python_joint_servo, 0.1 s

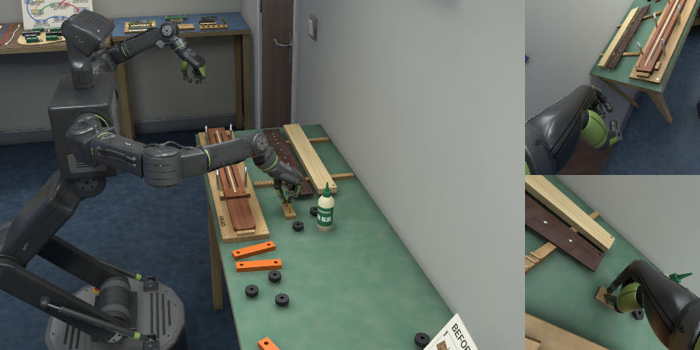R joints 101 54 -107 92 -110 53 -134, 588 -288 39, 0 -1 -100, 100 3 0, 0, tips 16 37 124, 16 53 126, 6 44 68, -9 41 60, -21 40 55. L joints 128 97 -103 107 106 -80 -21, 371 438 153, 0 0 -100, -84 55 0, 7, tips 17 -31 106, 18 -62 108, 6 -44 74, -10 -40 66, -22 -39 60. Torso joints 335. Base. Camera 271 -1687 916, 15 86 -48, 99 -17 0
right.servo_j([1.758, 0.940, -1.865, 1.611, -1.920, 0.930, -2.345])
right.gripper.move(0.000)
right.move_thumb(0.016, 0.037, 0.124)
right.move_index(0.016, 0.053, 0.126)
right.move_middle(0.006, 0.044, 0.068)
right.move_ring(-0.009, 0.041, 0.060)
right.move_little(-0.021, 0.040, 0.055)
left.servo_j([2.233, 1.700, -1.804, 1.867, 1.853, -1.398, -0.362])
left.gripper.move(0.007)
left.move_thumb(0.017, -0.031, 0.106)
left.move_index(0.018, -0.062, 0.108)
left.move_middle(0.006, -0.044, 0.074)
left.move_ring(-0.010, -0.040, 0.066)
left.move_little(-0.022, -0.039, 0.060)
torso.move(0.335)
base.move(0.000, 0.000, 0.000)

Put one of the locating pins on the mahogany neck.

right.servo_j([1.783, 0.941, -1.851, 1.610, -1.893, 0.959, -2.365])
right.move_thumb(0.016, 0.042, 0.123)
right.move_index(0.017, 0.049, 0.125)
right.move_middle(0.006, 0.044, 0.067)
right.move_ring(-0.010, 0.041, 0.060)
right.move_little(-0.021, 0.041, 0.055)
left.move_index(0.018, -0.063, 0.108)
left.move_little(-0.021, -0.039, 0.059)
